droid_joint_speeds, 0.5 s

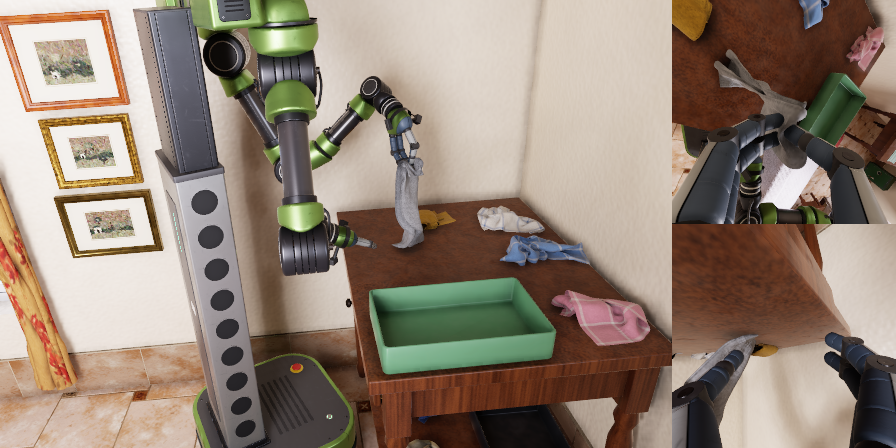R joints -69 -39 117 -66 -77 -17, 319 -64 824, 69 46 -56, -55 83 0, 89, tips 0 -54 146, 12 52 147, -12 53 147. L joints -26 18 117 52 -89 142, 467 -120 1064, 3 -41 -91, 5 -91 41, 0, tips 0 8 142, 12 -8 144, -12 -9 144. Torso joints 629. Base. Camera -327 -1252 1542, 39 81 -43, 89 -46 -5

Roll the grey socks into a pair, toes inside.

[0.00, 0.00, 0.00, 0.00, 0.00, 0.00, 0.29, 0.000, 0.000, 0.000, 0.000, 0.000, 0.000, 0.000, 0.000, 0.000, -0.18, 0.20, -0.02, -0.15, 0.07, 0.24, 1.00, 0.000, 0.000, 0.000, 0.000, 0.000, 0.000, 0.000, 0.000, 0.000, 0.000, 0.000, 0.000, 0.000]
